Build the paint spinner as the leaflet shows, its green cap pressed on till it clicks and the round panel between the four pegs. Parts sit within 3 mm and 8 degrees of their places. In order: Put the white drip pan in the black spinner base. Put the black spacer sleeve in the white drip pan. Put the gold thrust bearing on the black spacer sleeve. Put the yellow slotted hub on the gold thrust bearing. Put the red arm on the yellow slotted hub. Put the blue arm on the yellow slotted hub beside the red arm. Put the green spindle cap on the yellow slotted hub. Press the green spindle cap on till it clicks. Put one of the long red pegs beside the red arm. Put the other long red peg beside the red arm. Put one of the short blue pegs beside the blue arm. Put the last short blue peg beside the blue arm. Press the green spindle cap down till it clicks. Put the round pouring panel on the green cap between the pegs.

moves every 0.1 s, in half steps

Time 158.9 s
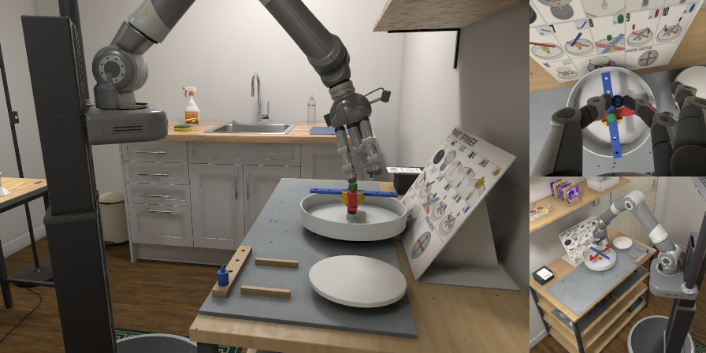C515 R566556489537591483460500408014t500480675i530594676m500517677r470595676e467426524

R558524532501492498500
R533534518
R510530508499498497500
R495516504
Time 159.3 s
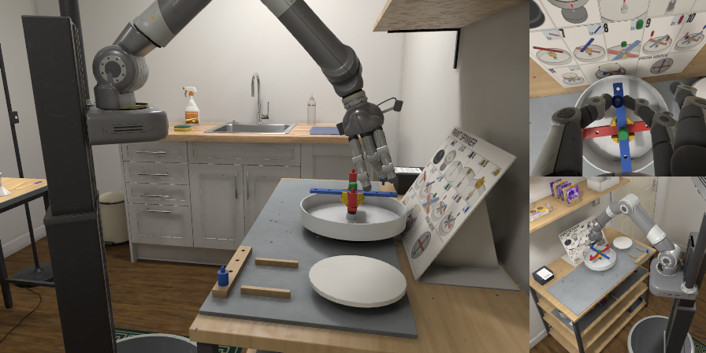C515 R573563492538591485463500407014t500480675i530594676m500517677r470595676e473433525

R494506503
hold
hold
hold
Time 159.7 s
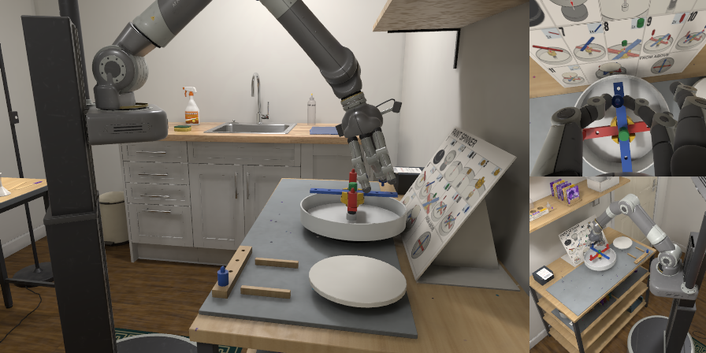C515 R573563492538591485463500407014t500480675i530594676m500517677r470595676e474433525

hold
R495498502500500500500
hold
hold
hold
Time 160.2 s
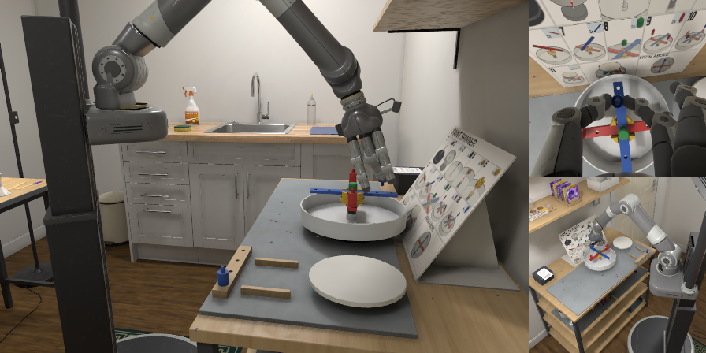C515 R573563492538591485463500407014t500480675i530594676m500517677r470595676e474433525

R504502497
R512504495499500502500
R518510492498500503500
R524512490
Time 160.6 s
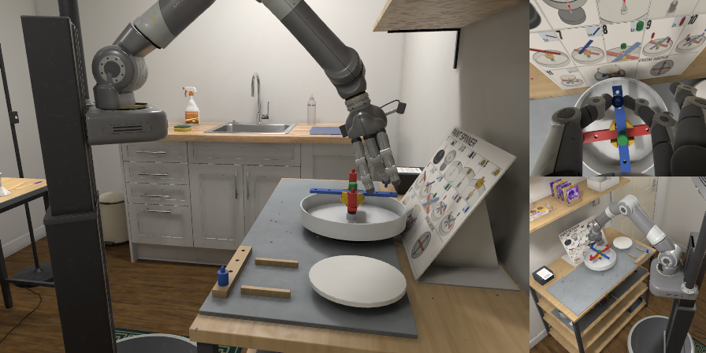C515 R576564491537592484463499407014t500480675i530594676m500517677r470595676e476436525

R516512493499500502500
R505508496
R497504501
R498500503
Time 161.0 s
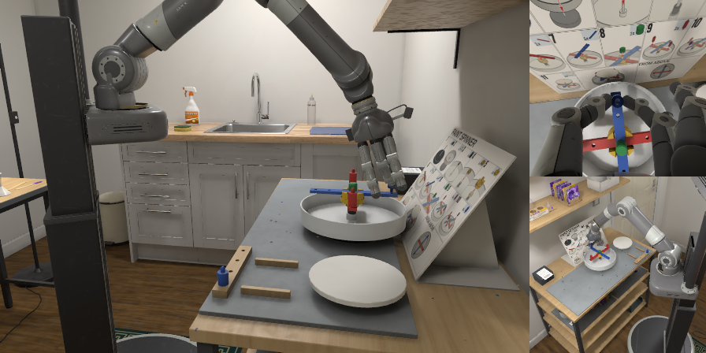C515 R578566489536592484463498407014t500480675i530594676m500517677r470595676e478439524

R498504503
R497508501
R497510501501500503500
R499510502500500504500
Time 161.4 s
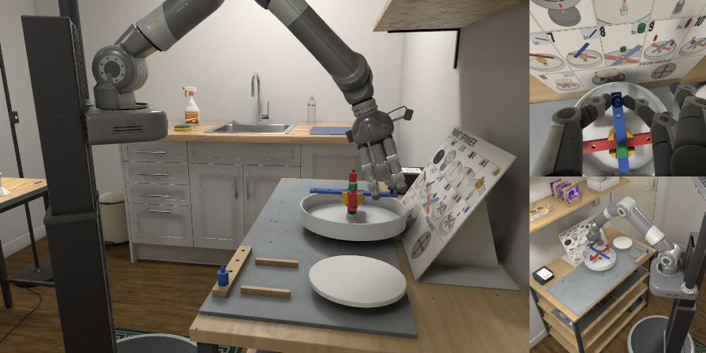C515 R578567489535592484463498407014t500480675i530594676m500517677r470595676e479440524

R500508500502500505500
R499508502502500505500
hold
hold
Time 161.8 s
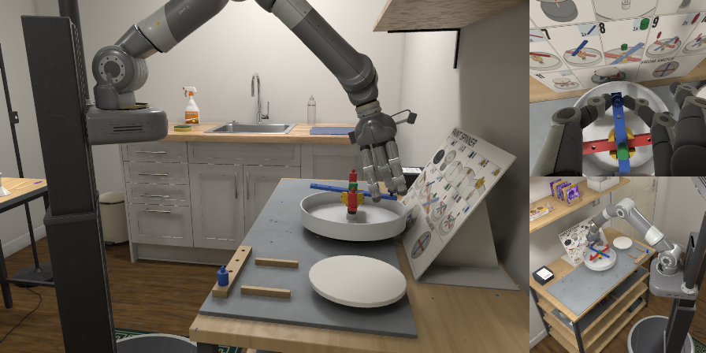C515 R579569489532594485463498407014t500480675i530594676m500517677r470595676e481442524

R497500501
hold
hold
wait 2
R499500502
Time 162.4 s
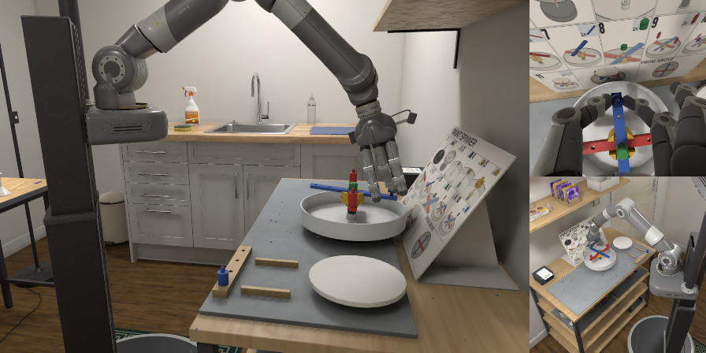C515 R579569489532594485463497407014t500480675i530594676m500517677r470595676e481442524

hold
hold
R497506501501500503500
R500512500500500504500
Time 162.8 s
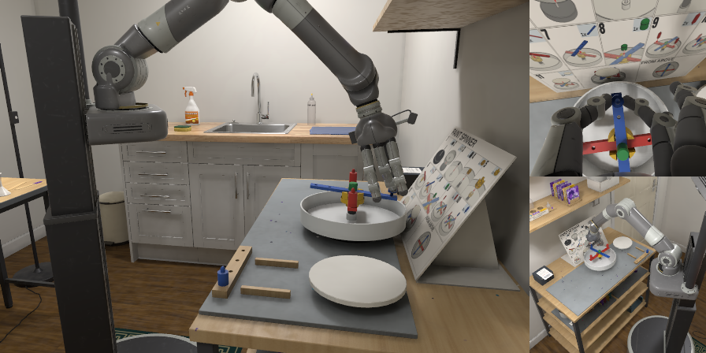C515 R579569489531594485463497407014t500480675i530594676m500517677r470595676e481443524

R500516500502500505500t500522490m500469485
R499516502502500505500
R499516502502500505500
R499520502502500505500
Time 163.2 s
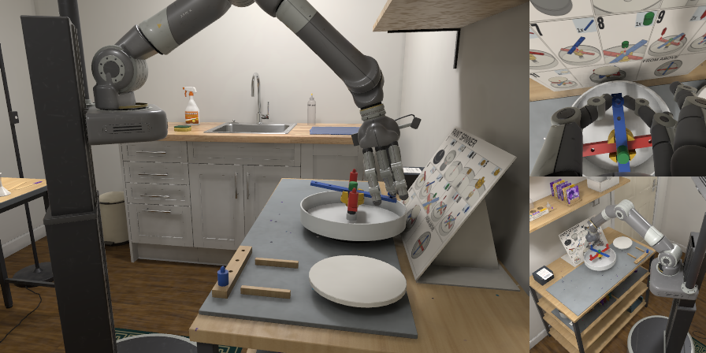C515 R579571489527595486463497407014t500480675i530594676m500517677r470595676e483446523

R500522500502500505500
R500520500502500505500
hold
hold
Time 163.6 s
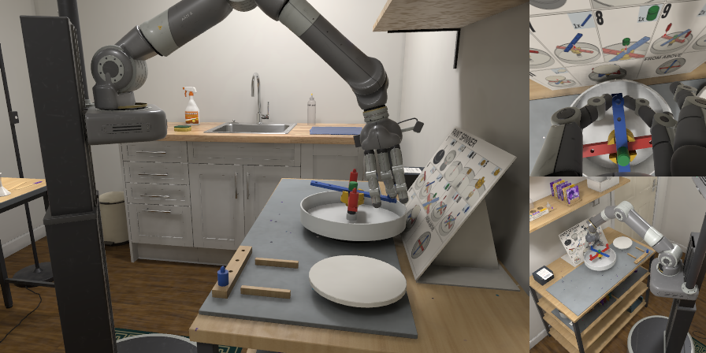C515 R579573489524596487463496407013t500481674i530594676m500517677r470595676e485448522

hold
hold
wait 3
R497512501499500497500
R495506502499500493500
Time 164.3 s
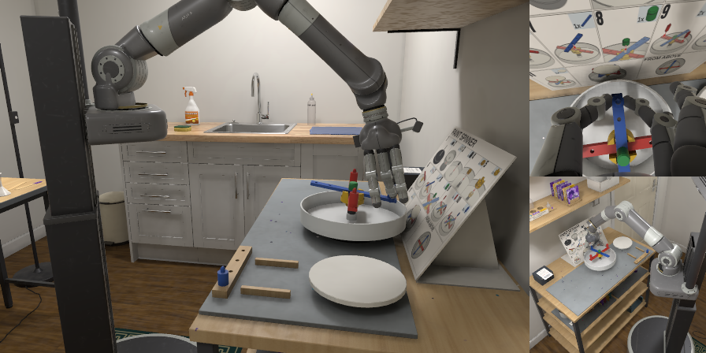C515 R579573489525596486463496407013t500481674i530594676m500517677r470595676e484448523

R494496503498500487500
R492486502496500482500
R492482502495500484500
R492484502497500489500t500516493m500475489
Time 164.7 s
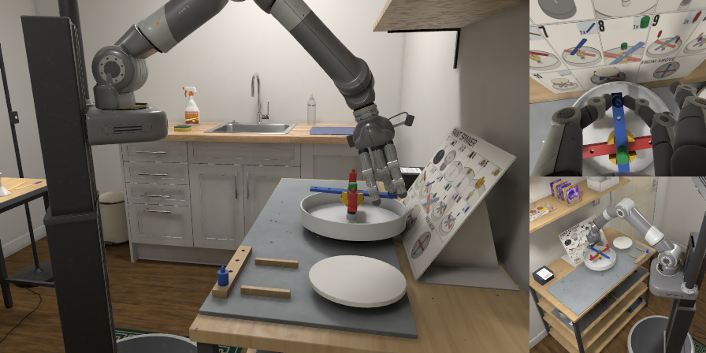C515 R578570489535592484463498407014t500481674i530594676m500518678r470595676e481442524

Rt500505498m500491497
Rt500499500m500501500
Rt500498500m500502500
Rt500497500m500502500
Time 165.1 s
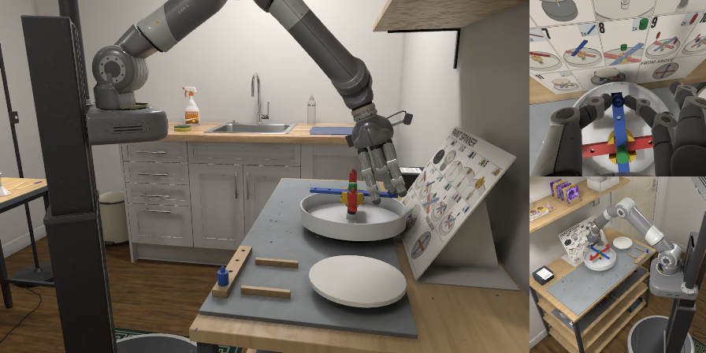C515 R578570489536592484463498407019t500478675i530594676m500520678r470595676e480441524

Rt500496500m500503500
Rt500492501i500514493m500507500r500515492
Rt500494501i500520489r500519489
Rm500504500r500519489
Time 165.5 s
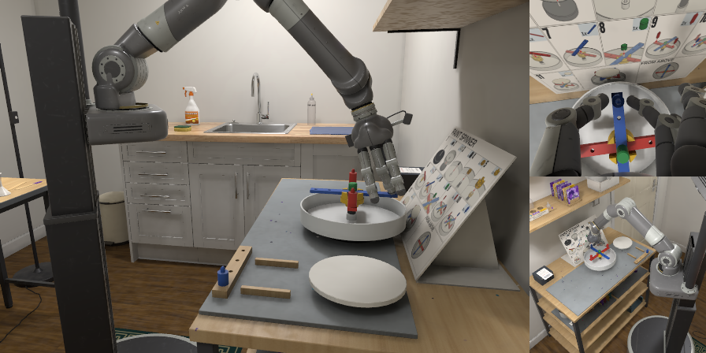C515 R578570489536592484463498407030t500473675i530606670m500526678r470606671e480441524

Ri500514490r500516489
R497498501i500511492r500511491
R497486501i500509493
R497468501i500506495r500505496
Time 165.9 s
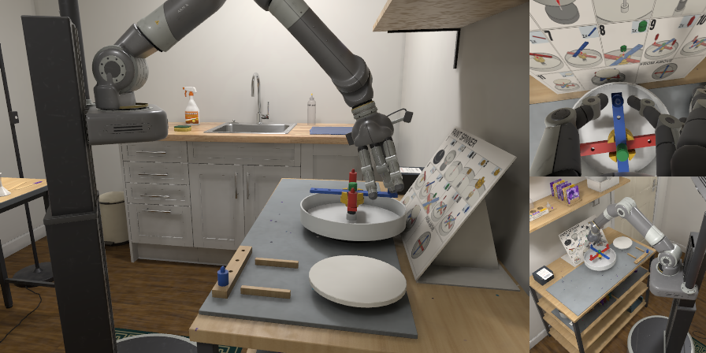C515 R578568489536592484463498407032t500471676i530622659m500527678r470619662e479440524

R495446502
R488430498
R467434482500504500500r500502498e469464483
R442454464500506500500
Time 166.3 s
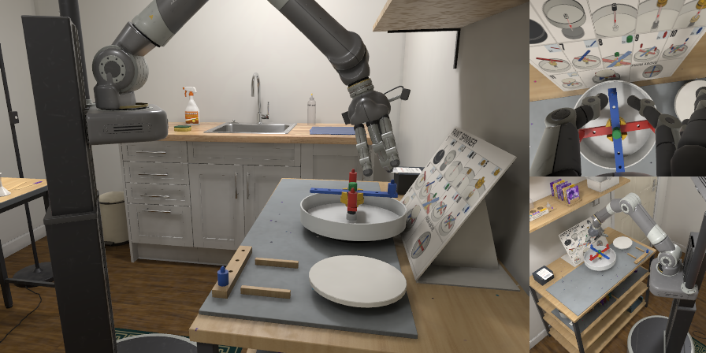C515 R574554486536592483461498408032t500471676i530624657m500527678r470624658e472432524

R427486450501506498500
R416512445500506500500
R414524445500506500500
R414524445500506500500
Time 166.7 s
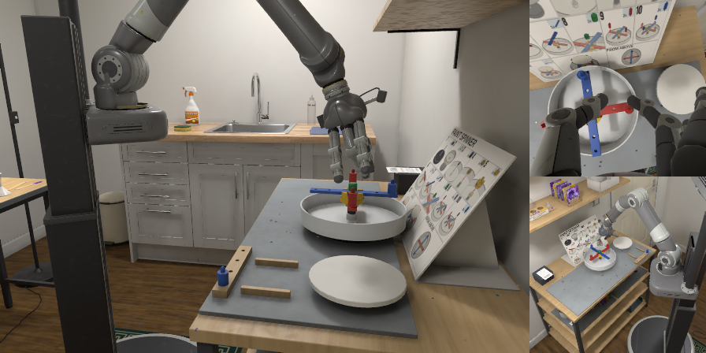C515 R556556474536591482457499410032t500471676i530624657m500527678r470624657e464425518

R412524444500506500500
R410524443500506500500
R412526444500506500500
R415524444500506500500
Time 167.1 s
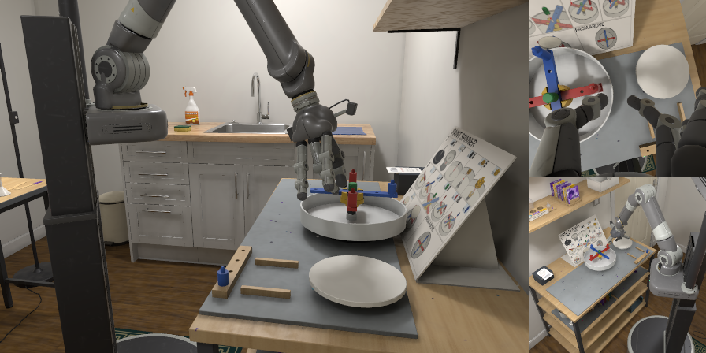C515 R537562461536591480453499412032t500471676i530624657m500527678r470624657e457421508

R412524444502508501500
R410524443502508501500
R413524443500506500500
R415524444500506500500
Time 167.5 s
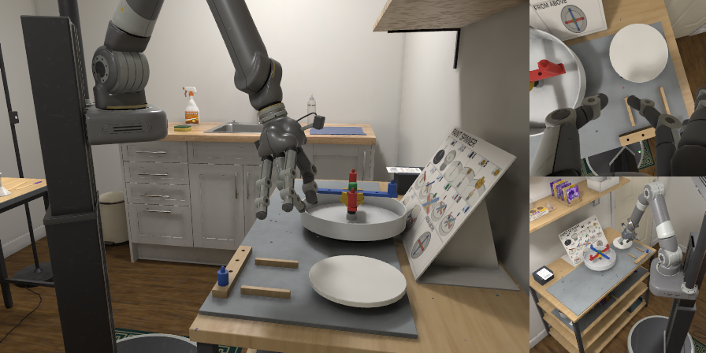C515 R518567448534591479449499414032t500471676i530624657m500527678r470624657e449420496

R412526444501506498500
R412526444501506498500
R411524442500506500500
R413524443500508500500
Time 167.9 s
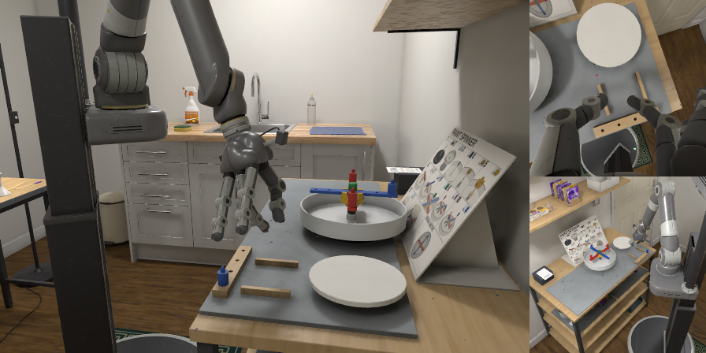C515 R499572435534591477445500417032t500471676i530624657m500527678r470624657e438421482

R411526446500508500500
R412526444500506500500
R421532449501506498500
R432540458501506498500
